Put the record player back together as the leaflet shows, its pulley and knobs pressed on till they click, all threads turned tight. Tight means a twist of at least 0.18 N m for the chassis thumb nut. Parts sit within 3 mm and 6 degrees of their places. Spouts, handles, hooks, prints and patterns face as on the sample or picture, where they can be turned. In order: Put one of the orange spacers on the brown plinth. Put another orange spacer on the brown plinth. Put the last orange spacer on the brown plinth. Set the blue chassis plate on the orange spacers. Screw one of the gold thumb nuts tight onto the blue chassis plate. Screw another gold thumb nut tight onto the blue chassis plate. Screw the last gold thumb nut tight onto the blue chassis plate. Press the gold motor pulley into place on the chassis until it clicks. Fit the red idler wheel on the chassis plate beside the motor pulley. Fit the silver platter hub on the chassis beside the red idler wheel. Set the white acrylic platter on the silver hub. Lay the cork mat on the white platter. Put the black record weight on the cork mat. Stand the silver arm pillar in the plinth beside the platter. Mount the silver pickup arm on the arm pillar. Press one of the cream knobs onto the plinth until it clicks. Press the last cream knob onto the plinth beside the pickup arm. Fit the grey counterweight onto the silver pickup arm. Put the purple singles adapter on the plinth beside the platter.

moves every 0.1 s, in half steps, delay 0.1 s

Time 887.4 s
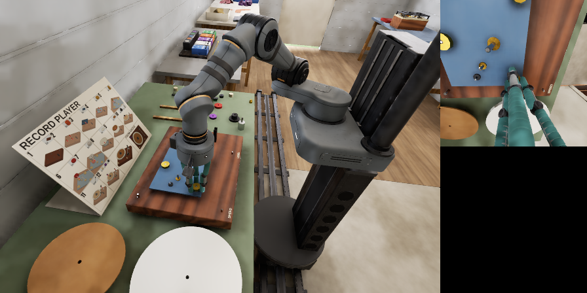C541 R489642363500600500592500539025e526540400

R501500497500614500500
R501500497500614500500
R501500497500606500511
R502500499500568500500
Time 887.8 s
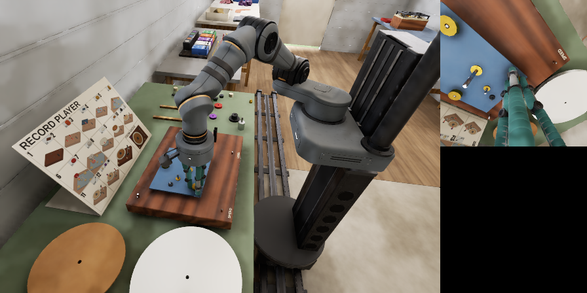C541 R489642363500600499591499458025e526542401

R502500499500530500500
hold
hold
hold
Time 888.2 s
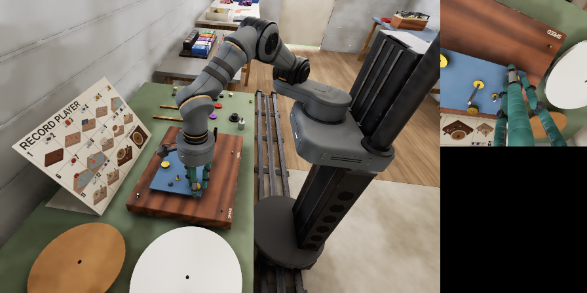C541 R490642363500600499579499438036e527542401

hold
R500500500500454500500
R500500500500408500500
R500500500500390500500
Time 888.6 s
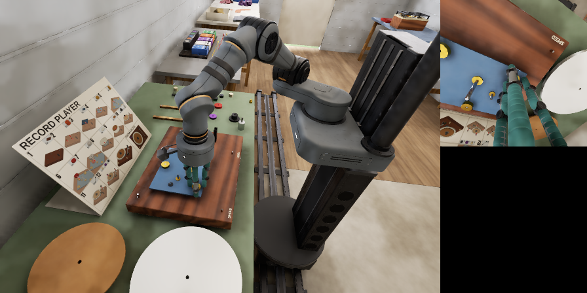C541 R490642363500600499595499467036e526541401

R500500500500388500500
R500500500500388500500e499498498
R500500500500388500500
R500500500500388500500
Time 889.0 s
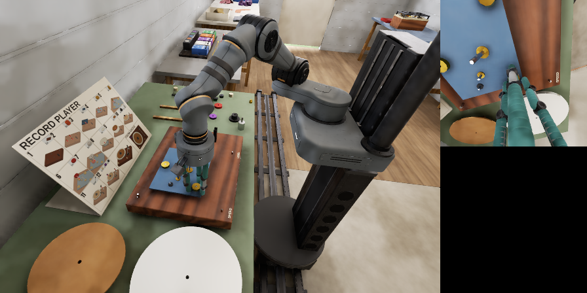C541 R490642363500600500588500548036e526541400

R500500500500388500500
R500500500500388500500
R500500500500388500500
R500500500500388500500
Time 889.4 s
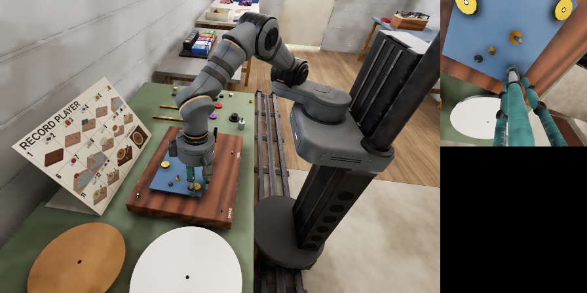C541 R490642363500600500523500597036e526539399

R500500500500388500500e500500500
R499500498500388500500
R500500500499388498500
R500500500499388498500
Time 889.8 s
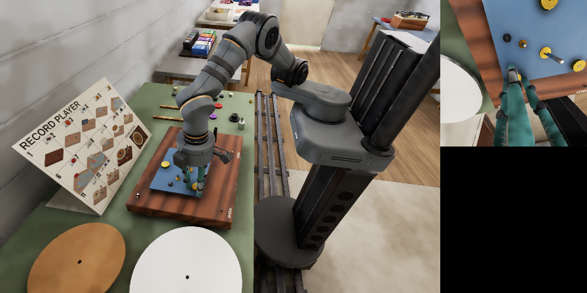C541 R490642363500600500453500588036e526538399

R500500500500388500500
R501500502500388500500
R500500500500388500500
R500500500500388500500e500504500
